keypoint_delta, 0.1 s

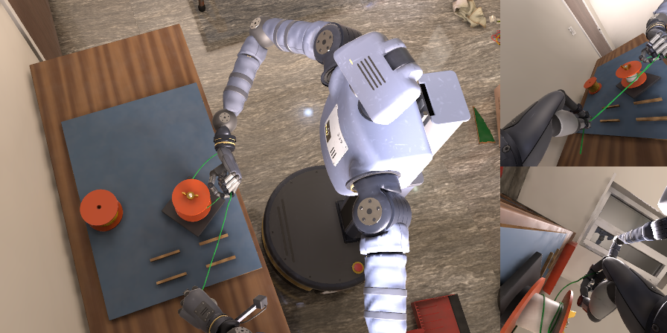R -84 1431 469, -58 18 -80, 80 -4 -59, 0, tips 17 41 106, 20 50 108, 6 45 63, -10 43 56, -22 42 51. L -118 1346 171, -23 95 21, 72 31 -63, 0, tips 16 -44 125, 24 -51 126, 7 -48 126, -10 -43 56, -22 -42 51. Base. Camera 2355, 1 93 36, 100 -1 0

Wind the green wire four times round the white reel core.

R500500501497500501504500496t503519487i504482486m500500501r500500500l500500500 L498499493t502475490i496514495m498512493r500500500l501501500 B500500500
